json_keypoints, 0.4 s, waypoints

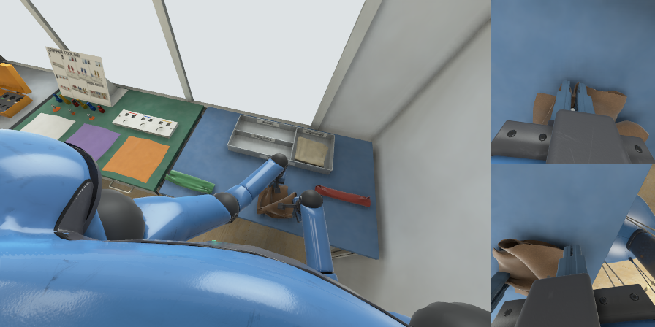R 383 -131 54, 5 1 -100, -90 -42 -5, 2. L 517 3 15, 0 0 -100, 9 -100 0, 12. Base. Camera 95 20 897, 49 15 -86, 29 -96 0
{"right": {"points": [376.5, -131.7, 174.1, 392.8, -126.5, 54.8, 373.3, -135.7, 53.7]}, "left": {"points": [516.4, 3.6, 134.7, 518.5, -12.5, 14.8, 515.5, 18.9, 14.6]}, "base": [0.0, 0.0, 0.000]}

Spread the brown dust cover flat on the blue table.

{"right": {"points": [376.9, -131.7, 174.3, 393.7, -126.2, 55.0, 373.1, -135.9, 53.9]}, "left": {"points": [515.6, 5.0, 140.0, 517.3, -8.4, 20.1, 514.7, 17.6, 20.0]}}
